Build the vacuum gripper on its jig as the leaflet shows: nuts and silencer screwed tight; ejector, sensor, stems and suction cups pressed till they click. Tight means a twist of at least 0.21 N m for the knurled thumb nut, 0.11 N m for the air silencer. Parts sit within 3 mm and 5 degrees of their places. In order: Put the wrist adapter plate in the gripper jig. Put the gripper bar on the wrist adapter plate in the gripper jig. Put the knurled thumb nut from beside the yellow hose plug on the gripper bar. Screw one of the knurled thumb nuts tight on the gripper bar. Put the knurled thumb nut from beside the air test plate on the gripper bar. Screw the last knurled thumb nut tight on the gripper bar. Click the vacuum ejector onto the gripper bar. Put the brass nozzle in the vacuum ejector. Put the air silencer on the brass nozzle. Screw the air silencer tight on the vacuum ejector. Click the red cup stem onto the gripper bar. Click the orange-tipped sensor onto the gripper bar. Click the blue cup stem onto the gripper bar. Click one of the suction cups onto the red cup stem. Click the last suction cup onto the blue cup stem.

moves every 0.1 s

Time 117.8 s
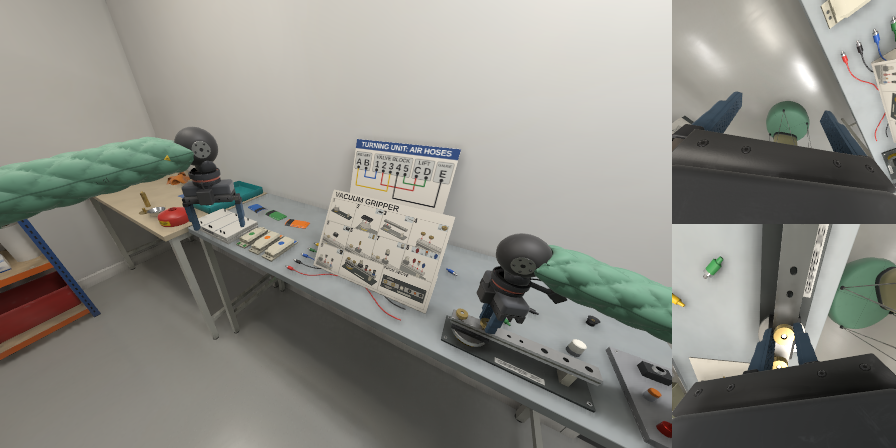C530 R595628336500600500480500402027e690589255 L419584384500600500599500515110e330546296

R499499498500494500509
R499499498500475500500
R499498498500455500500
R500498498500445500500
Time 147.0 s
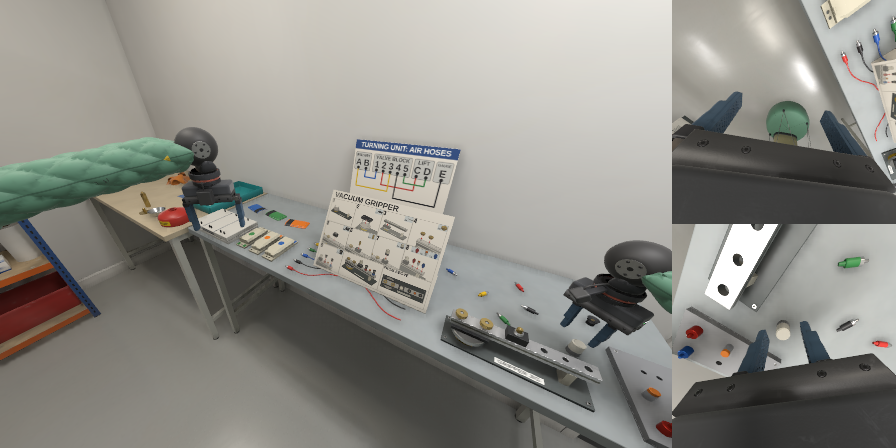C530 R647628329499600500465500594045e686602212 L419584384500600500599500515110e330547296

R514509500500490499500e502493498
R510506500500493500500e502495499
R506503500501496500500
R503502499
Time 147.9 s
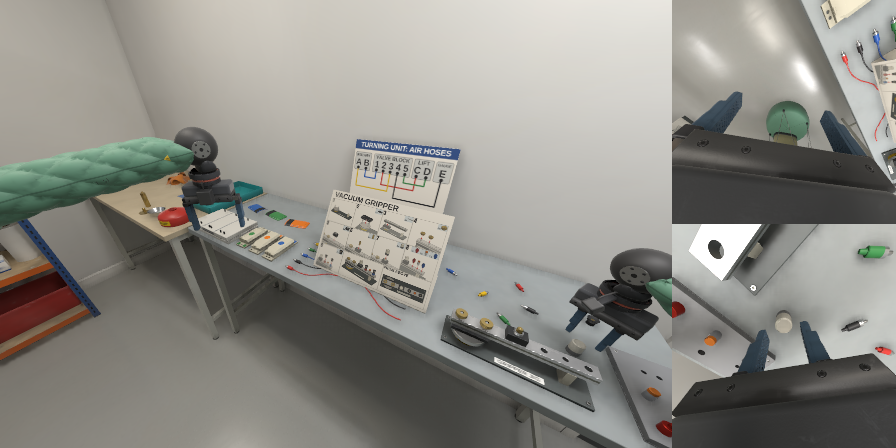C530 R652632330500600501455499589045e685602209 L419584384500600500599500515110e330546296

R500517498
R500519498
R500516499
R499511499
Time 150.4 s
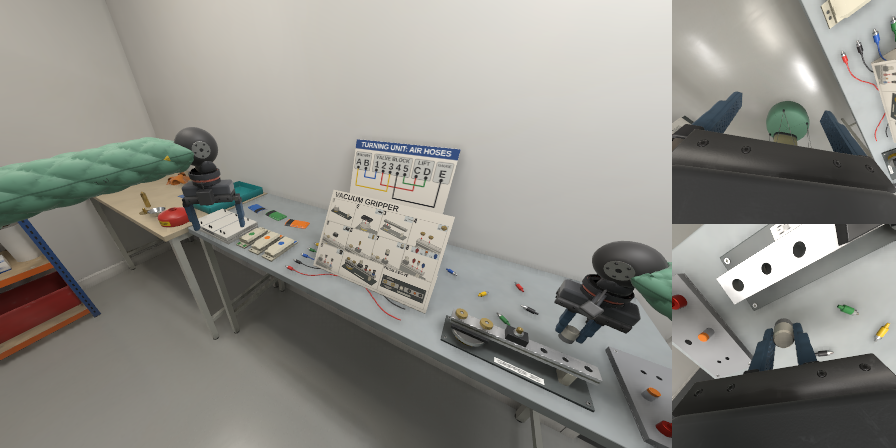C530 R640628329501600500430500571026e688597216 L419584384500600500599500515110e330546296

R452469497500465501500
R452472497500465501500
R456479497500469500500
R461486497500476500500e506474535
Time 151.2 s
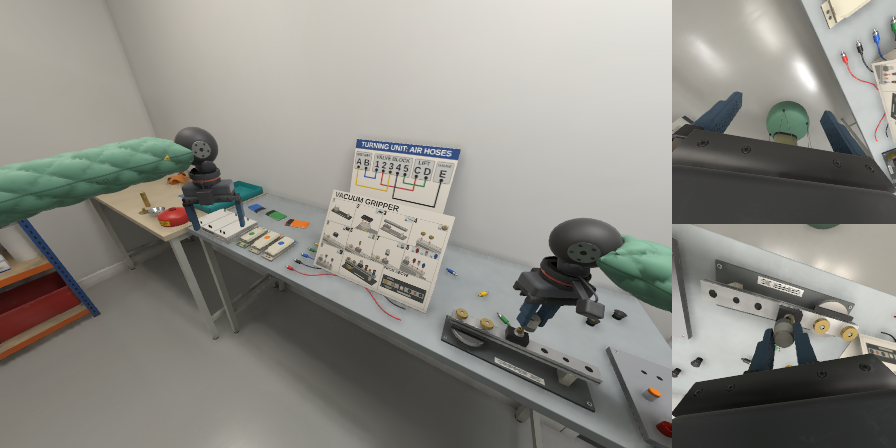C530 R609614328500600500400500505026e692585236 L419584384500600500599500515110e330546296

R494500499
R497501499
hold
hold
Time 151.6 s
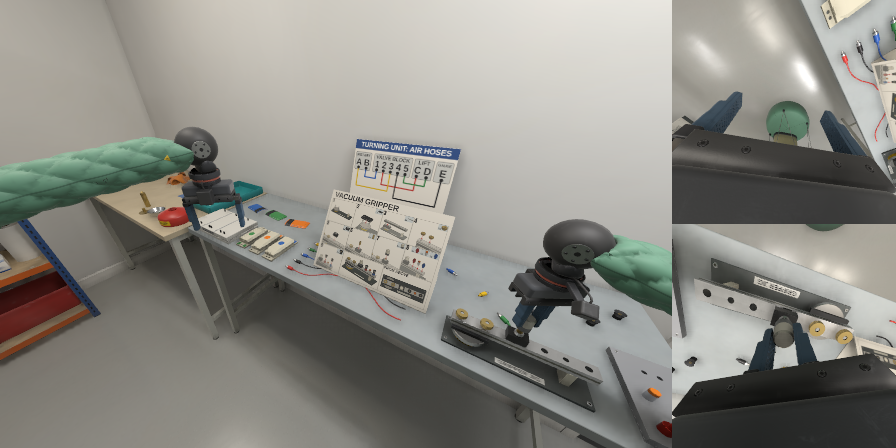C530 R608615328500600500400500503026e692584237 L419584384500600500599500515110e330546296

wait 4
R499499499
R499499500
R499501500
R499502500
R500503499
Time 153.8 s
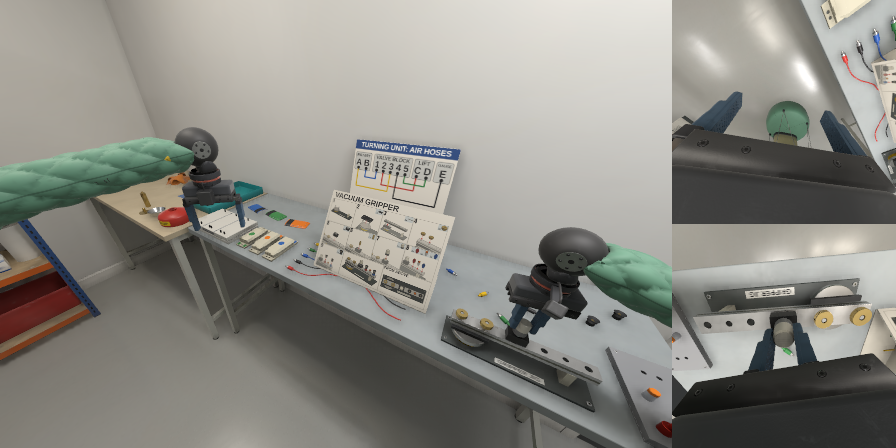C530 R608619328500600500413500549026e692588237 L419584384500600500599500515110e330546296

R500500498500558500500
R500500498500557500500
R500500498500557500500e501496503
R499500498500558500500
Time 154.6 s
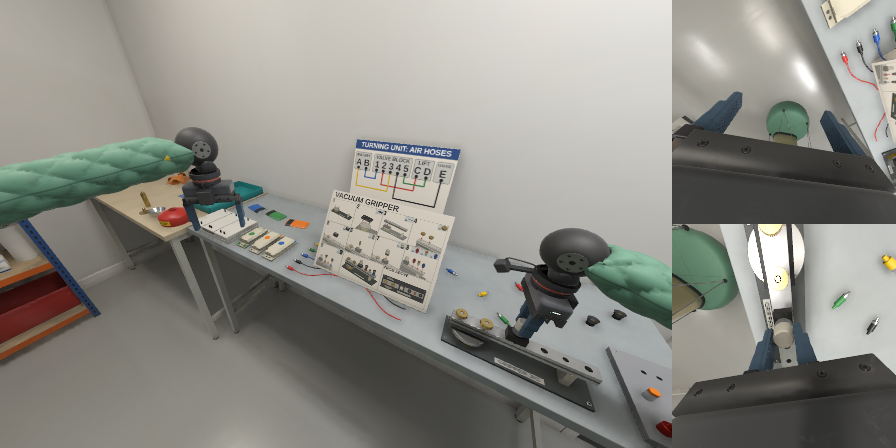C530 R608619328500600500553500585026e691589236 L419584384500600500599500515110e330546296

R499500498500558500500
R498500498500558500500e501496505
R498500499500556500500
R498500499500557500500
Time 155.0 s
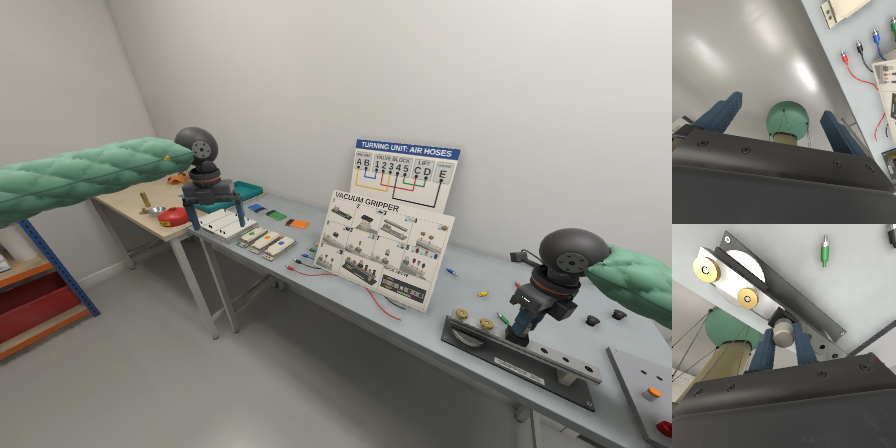C530 R608619327500600500595500530026e691590236 L419584384500600500599500515110e330546296

R498500499500558500500e501495506
R498500499500557500500
R498500499500558500500
R498500499500557500500e501496506
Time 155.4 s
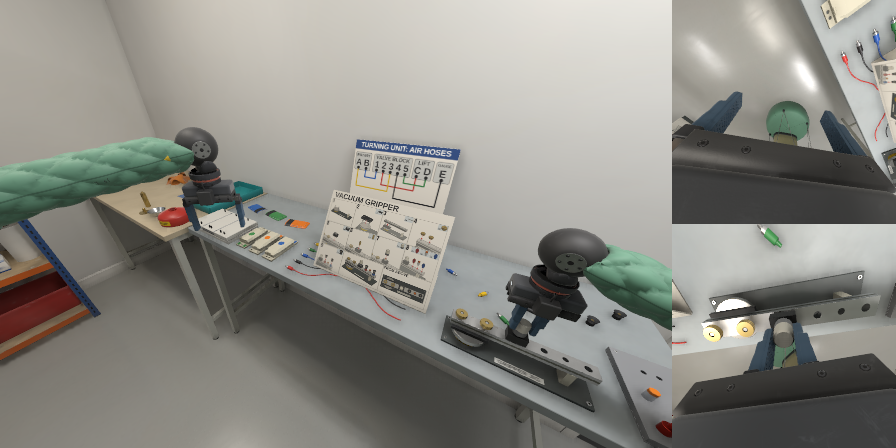C530 R607619328500600500582500443026e691590237 L419584384500600500599500515110e330546296

R498500500500557500500
R499500500500558500500
R499500500500558500500e501496505
R499500500500557500500
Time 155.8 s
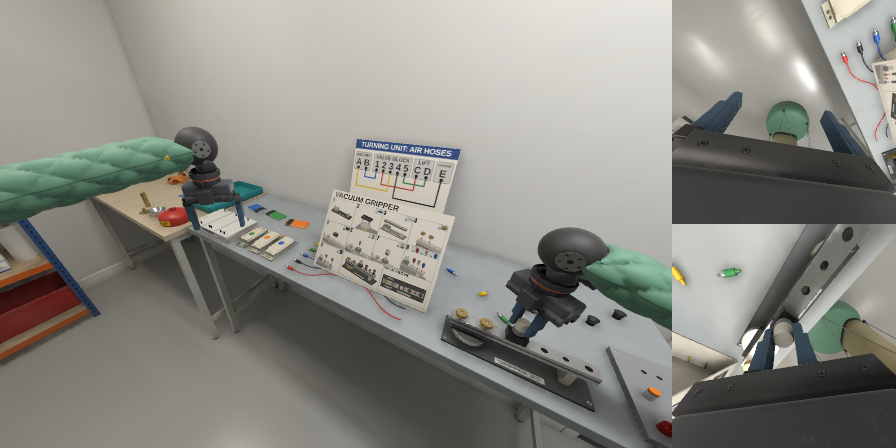C530 R607619328500600500516500401026e691590237 L419584384500600500599500515110e330546296

R499500500500556500500
R499500500500539500500
R499500499500517500500
hold
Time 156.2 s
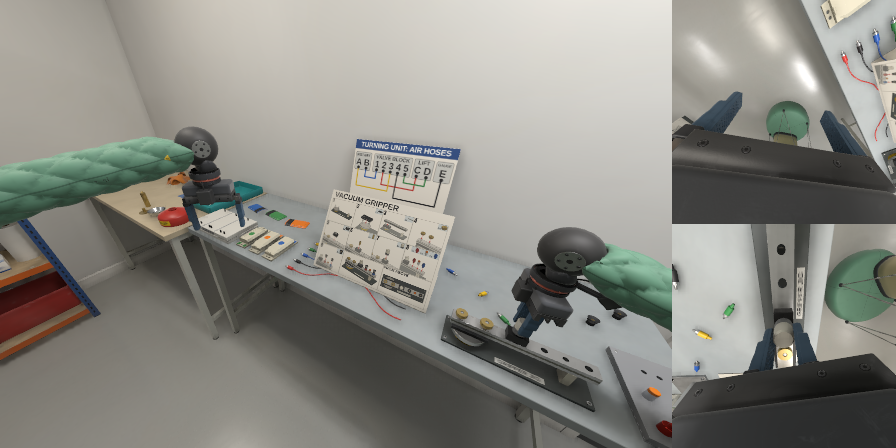C530 R607619328500600500463500407026e691591238 L419584384500600500599500515110e330546296

R499500499500501500500
hold
R499498499500500500500
hold
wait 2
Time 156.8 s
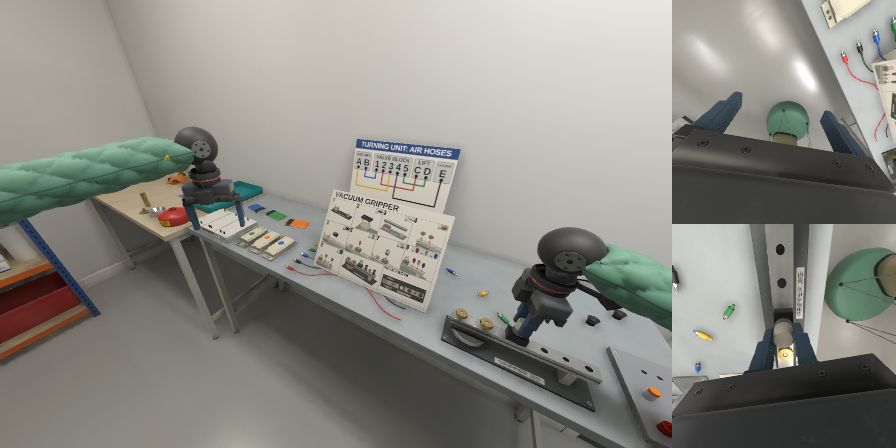C530 R607619328500600500462500407026e691591238 L419584384500600500599500515110e330546296

hold
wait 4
R499499499500499500510
R499500499500495500509
R499500499500476500500
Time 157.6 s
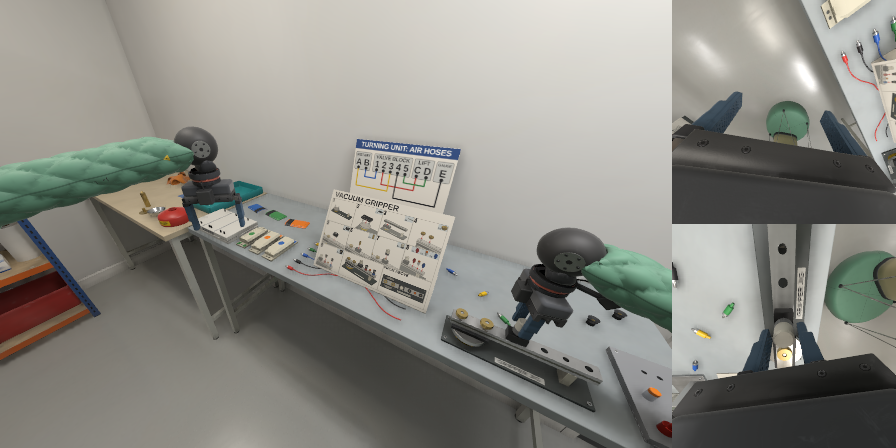C530 R607620328500600500468500405036e691591238 L419584384500600500599500515110e330546296

R499499499500456500500
R500498499500446500500e502494504
R500498498500443500500
R500498498500443500500e502492504
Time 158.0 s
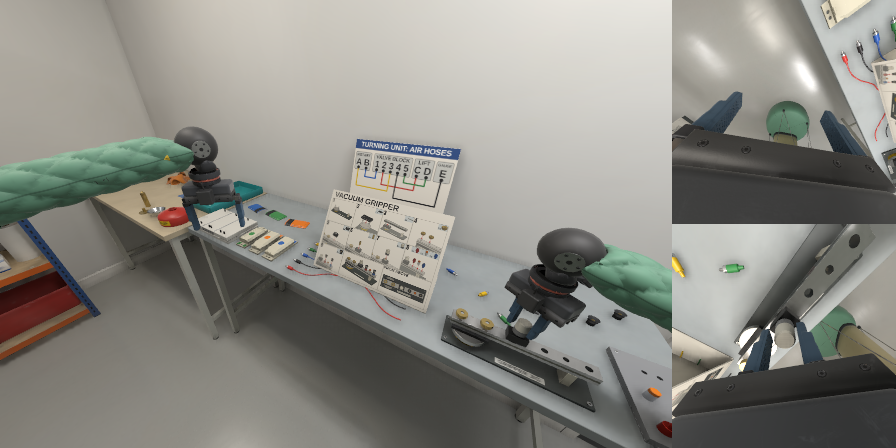C530 R607620328500600500543500409035e691591237 L419584384500600500599500515110e330546296

R499498499500443500500
R499498499500443500500
R499498499500442500500e502493504
R500498498500443500500
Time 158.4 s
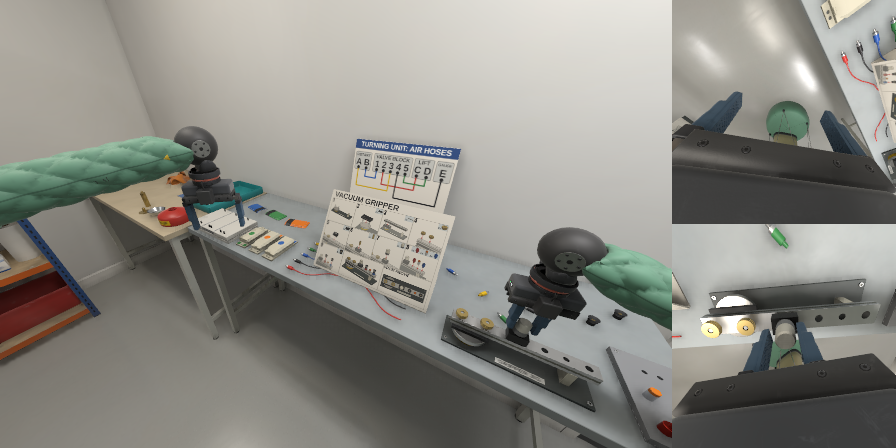C530 R607619328500600500595500469035e691590237 L419584384500600500599500515110e330546296

R500498498500442500500
R500498499500443500500e502493504
R499498499500443500500
R499498499500443500500
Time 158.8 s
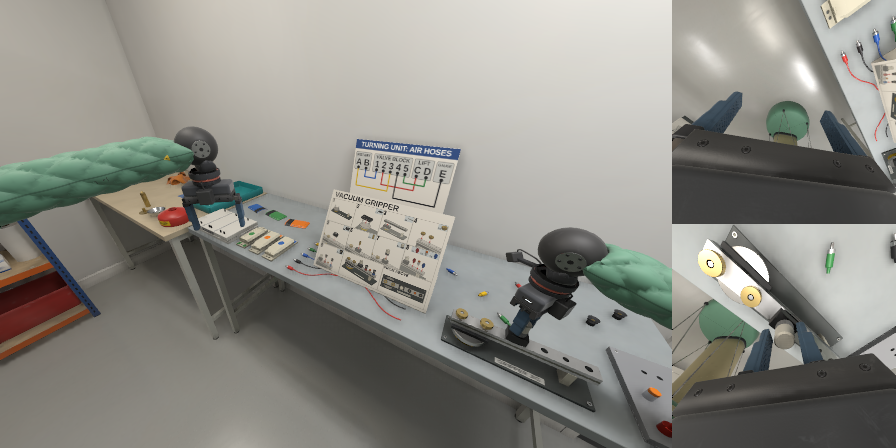C530 R607619328500600500587500549035e691590237 L419584384500600500599500515110e330546296

R499499499500443500500e501493506
R500499499500443500500
R500498498500443500500
R500498498501443500500e500494504
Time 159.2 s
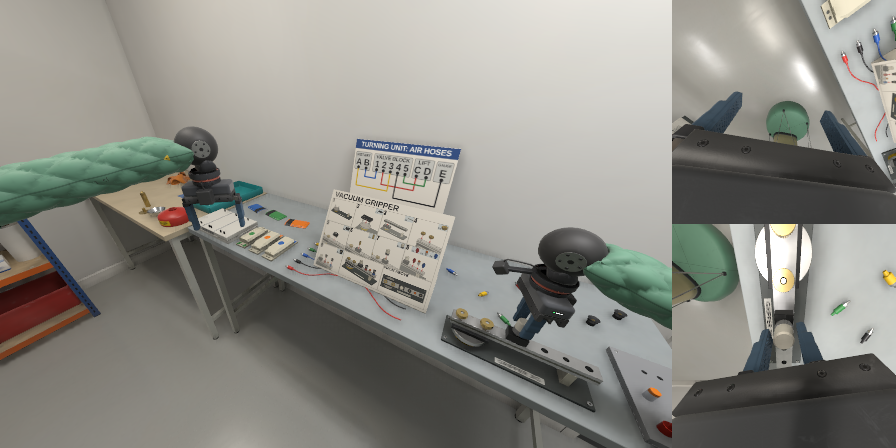C530 R608619328500600500534500594035e691590237 L419584384500600500599500515110e330546296

R499498499501444500500
R499498499500443500500
R500498499500443500500e501493505
R500498498500443500500
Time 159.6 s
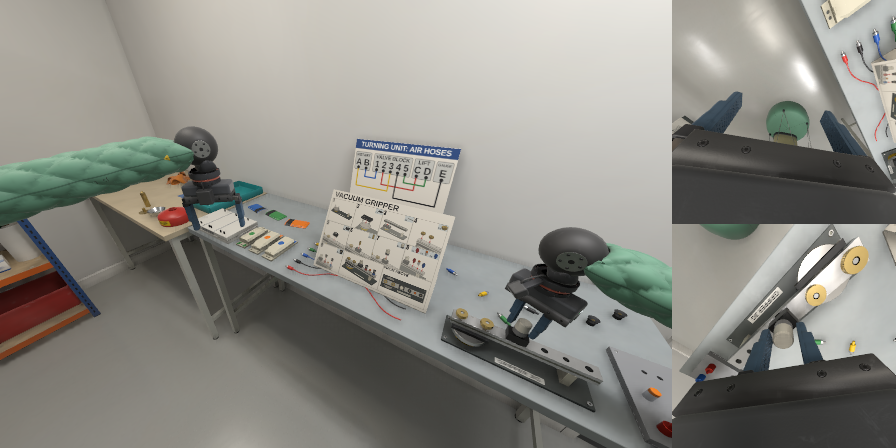C530 R608619328500600500447500585035e691589237 L419584384500600500599500515110e330546296

R500498498501442500500
R499498499501442500500e501494505
R499498499500444500465
R499498499500460500500
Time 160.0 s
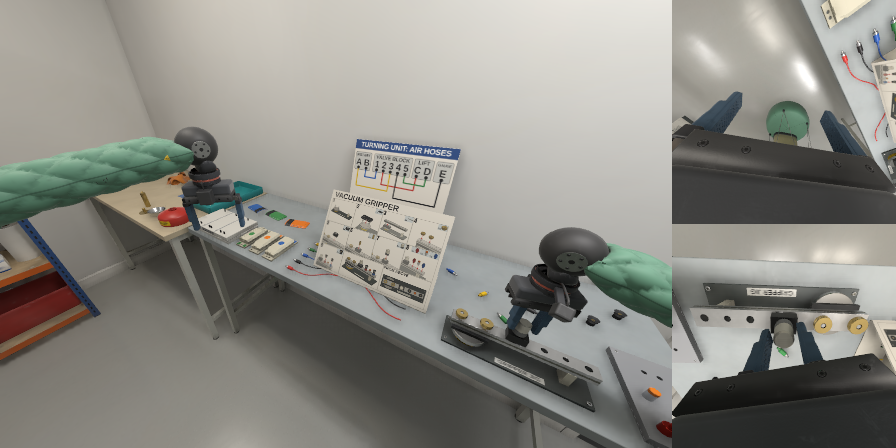C530 R608619328500600500405500530035e692588237 L419584384500600500599500515110e330546296

hold
R500499498500513500500
R499499498500539500500e501494505
R499499498500554499500
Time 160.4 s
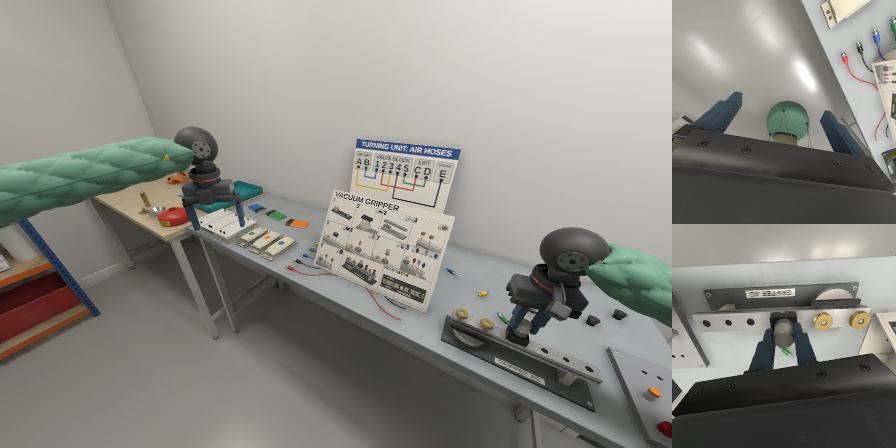C530 R608619328499600500412499547025e692588236 L419584384500600500599500515110e330546296

R499499499500558499500
R499499499500558500500
R499499499500559500500e501495505
R499499498500558500500
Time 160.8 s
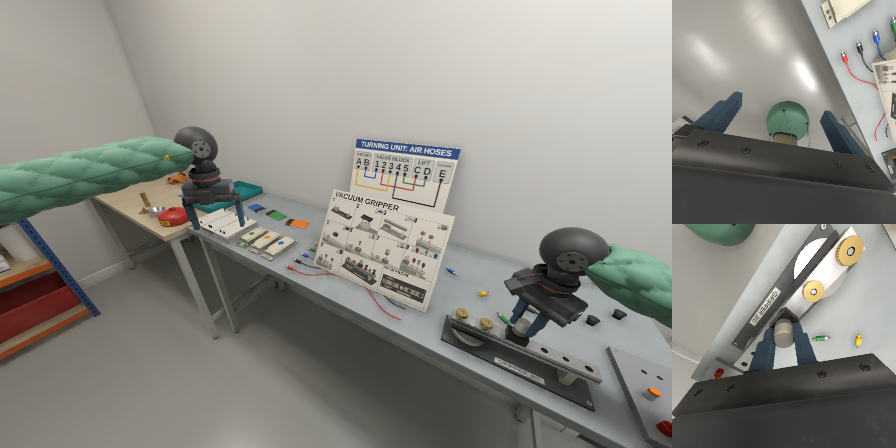C530 R608619328500600500475500597025e691589237 L419584384500600500599500515110e330546296

R499499498500557500500
R499499499500557500500e501496506
R499499499500557500500
R499499499500557500500
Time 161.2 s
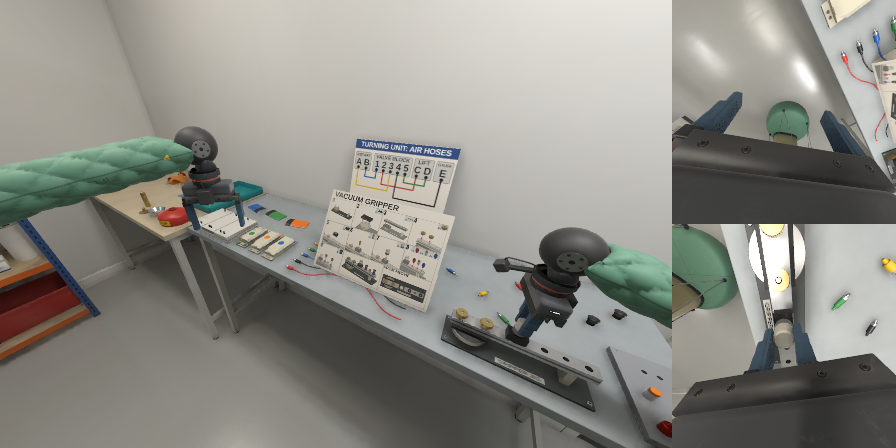C530 R608619328500600500553499585025e691589237 L419584384500600500599500515110e330546296

R499499499500558500500e501497505
R499499499500557500500
R499499499500558500500e502495504
R499499499500558500500
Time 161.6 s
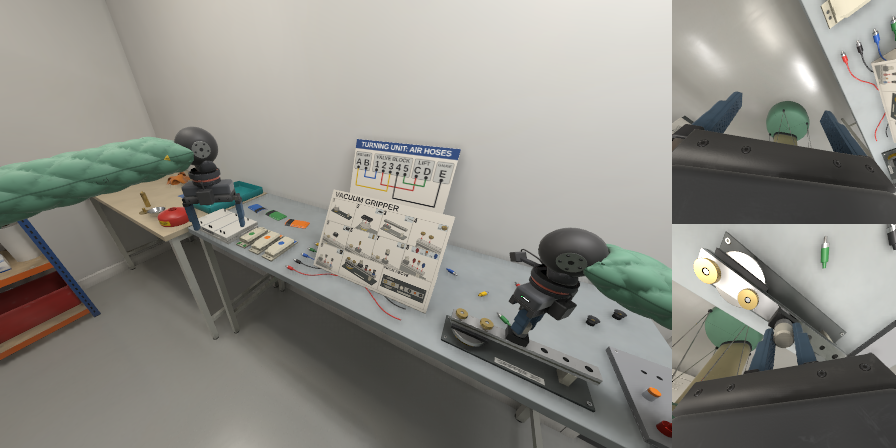C530 R608619328500600500595500530025e691590237 L419584384500600500599500515110e330546296

R499499499500558500500
R499499499500558500500e501497505
R499499499500558500500
R499499499500557500500e501496505
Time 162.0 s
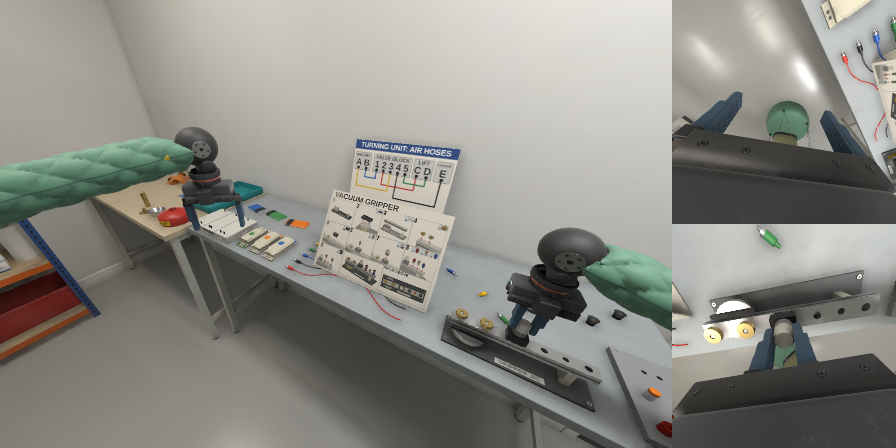C530 R608619328501600500587499451025e691591237 L419584384500600500599500515110e330546296

R499499499500557500500
R499499499500557500500e502497503
R500499499501557500500
R500499499501558500500e501497502
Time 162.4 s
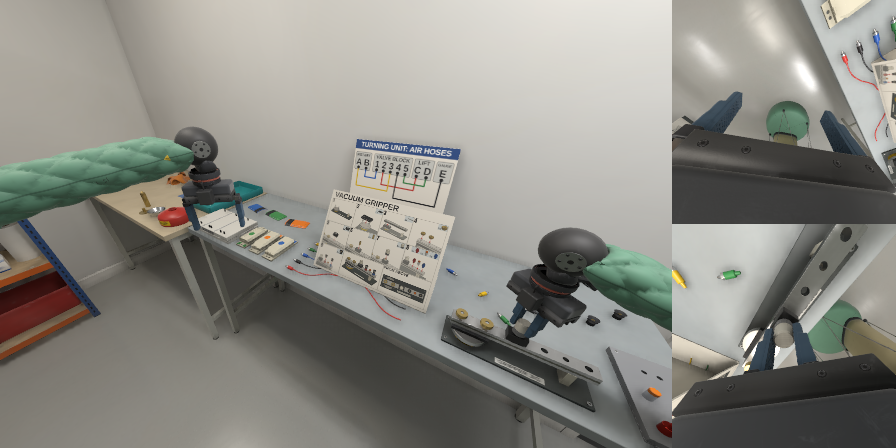C530 R608619328500600500513500401025e691591237 L419584384500600500599500515110e330546296

R500499499500558500500
R499499499500543500500
R499499499500522500500
hold
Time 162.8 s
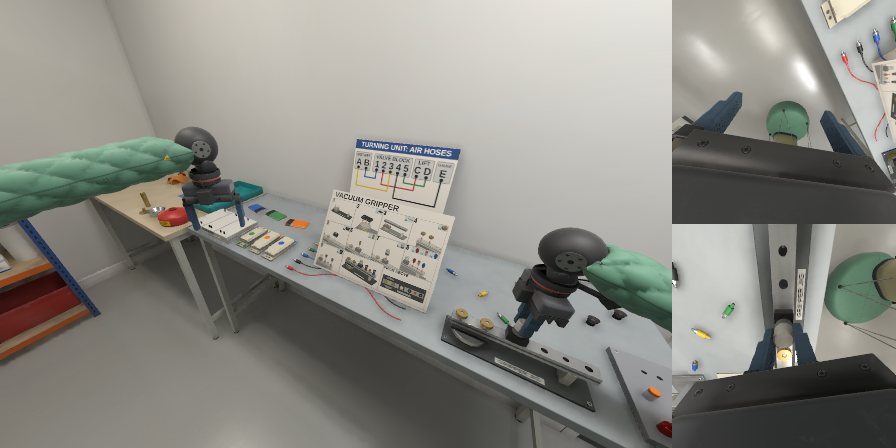C530 R608619328500600499465499406025e691592237 L419584384500600500599500515110e330546296

hold
R500499499501499500510
R500499499501499500509
R500499499500495500500
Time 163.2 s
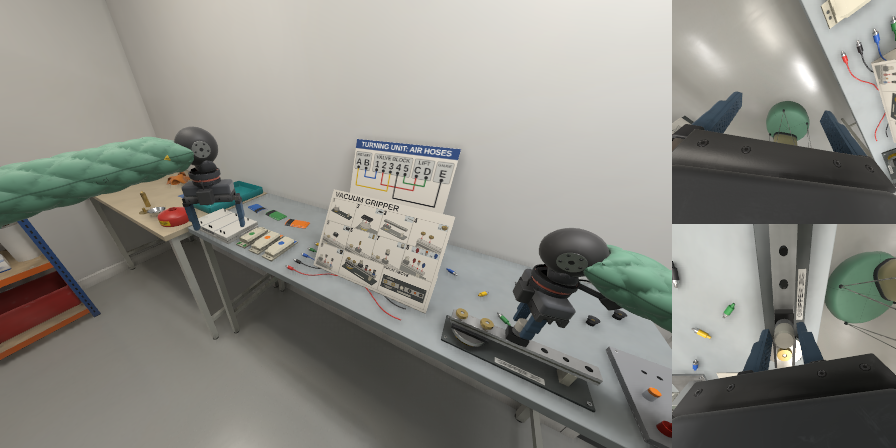C530 R608620328500600500466500406035e691593237 L419584384500600500599500515110e330546296

R499498498500476500500
R499498498500455500500e502491505
R499498498500444500500
R499498499500442500500
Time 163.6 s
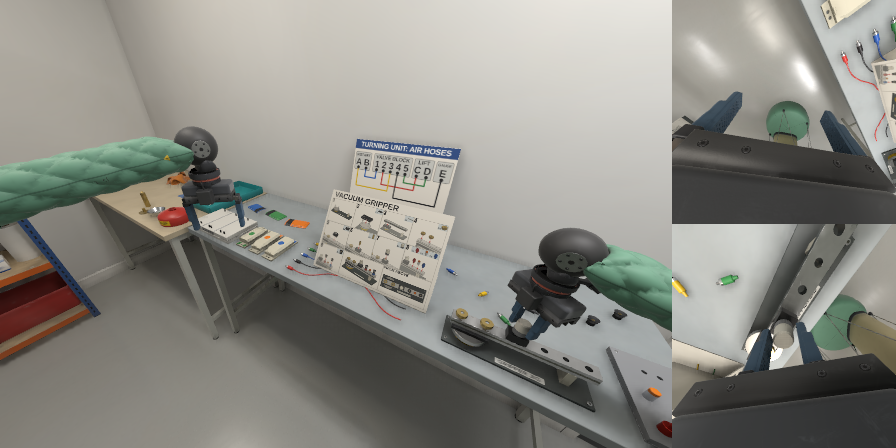C530 R608619328500600499516500401034e691592237 L419584384500600500599500515110e330546296

R499498499500442500500e502492506
R500498499500443500500
R499498499500444500500
R499498499500444500500e501493506
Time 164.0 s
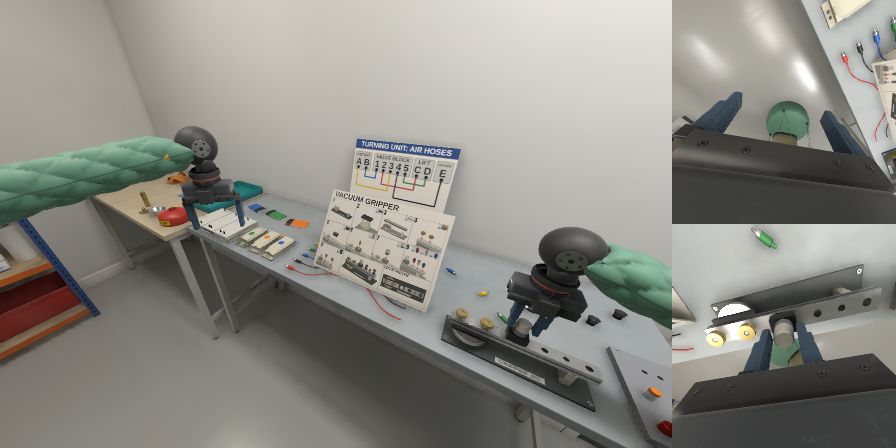C530 R608619328500600499588500453034e691591237 L419583384500600500599500515110e330546296

R499499499500443500500
R500498499500442500500e502492504
R500498499500442500500
R499498499500443500500e502493505
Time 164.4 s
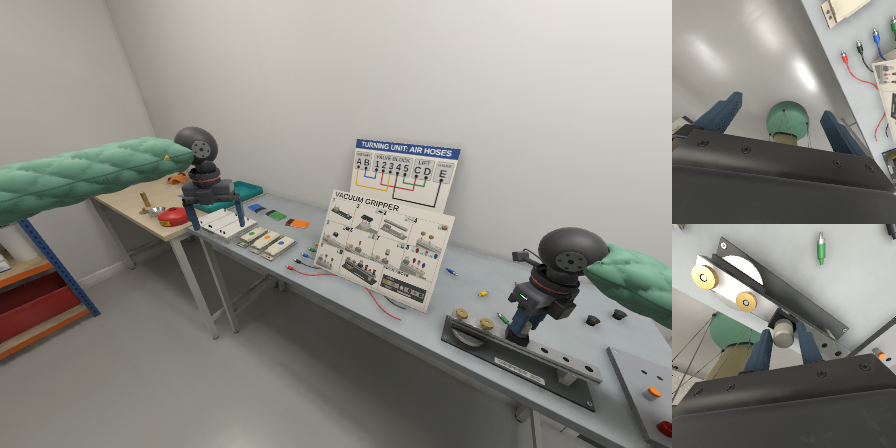C530 R608619328500600500595500533034e691590237 L419584384500600500599500515110e330546296

R499498499500443500500
R499498499500442500500e502492505
R499498499500443500500
R499499498500443500500e502494503
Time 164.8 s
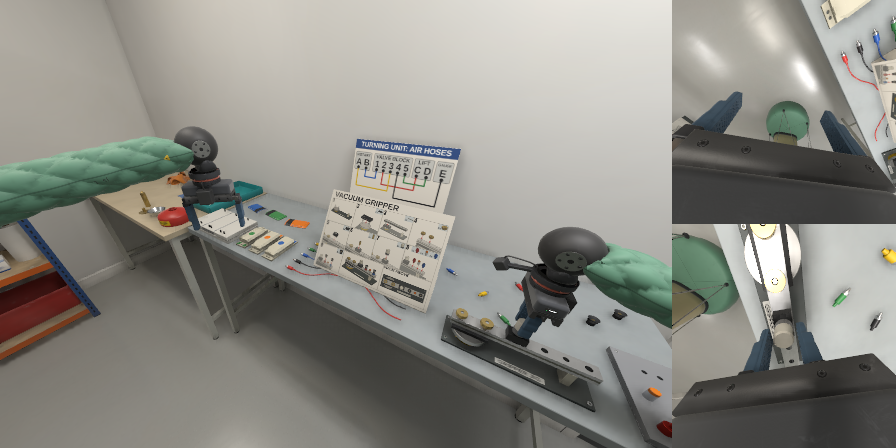C530 R608619328500600500540500592034e691589237 L419584384500600500599500515110e330546296

R500499498501443500500
R500498499500444500500e502493504
R499498499500443500500
R499498499500442500500
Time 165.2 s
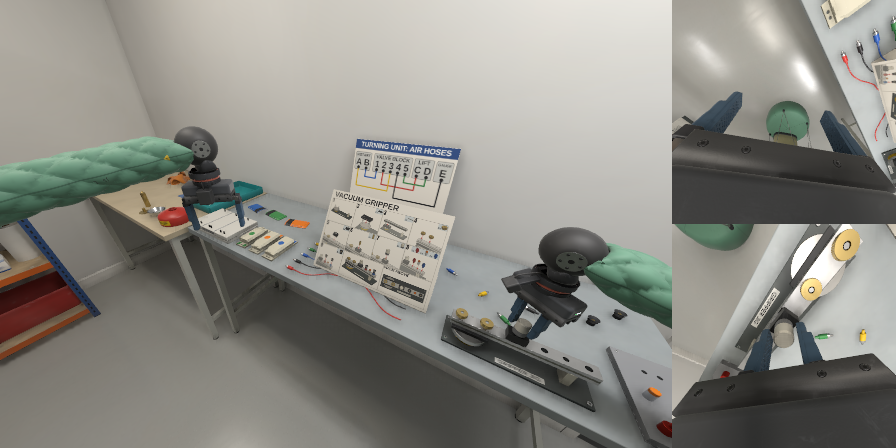C530 R608619328500600500472500596034e691589237 L419584384500600500599500515110e330546296

R499498499500442500500e502494504
R499498499500443500500
R499498498500443500500e502493504
R499498498501445500466
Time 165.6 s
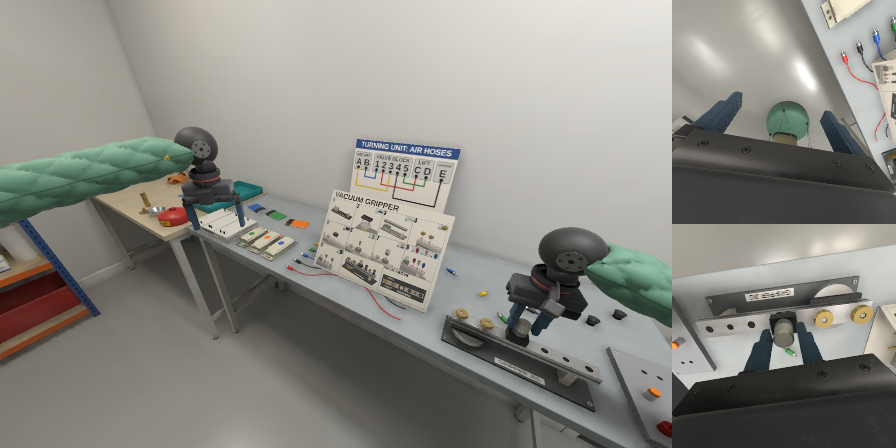C530 R608619328500600500407500536034e692588237 L419584384500600500599500515110e330546296

R500498499501460500500
R500499499500482500500
R499499499500513500500e501492506
R499499499500539500500
